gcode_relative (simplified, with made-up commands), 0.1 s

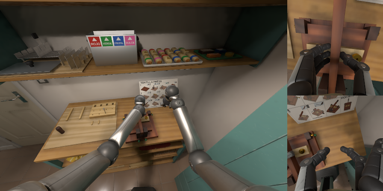R 658 -195 247, 37 -13 -92, -6 -99 11, 27, tips 0 -23 145, 23 101 130, 0 22 147, -23 101 131. L 648 39 116, 13 7 -99, 20 -98 -4, 22, tips 0 20 144, 23 -20 146, 0 -20 146, -23 -20 146. Base. Head 0 41. Camera 141 -1 811, 75 0 -66, 0 -100 0

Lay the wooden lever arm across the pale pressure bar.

T1 G91 G1 X2.2 Y1.8 Z0.0 A0.1 B0.0 C2.3 S27.2
T2 G91 G1 X-0.2 Y-0.3 Z2.2 A0.0 B0.0 C0.0 S21.7
T2 M100 (thumb) 0.0 1.3 0.3
T2 M100 (ring) 0.0 -1.1 0.1
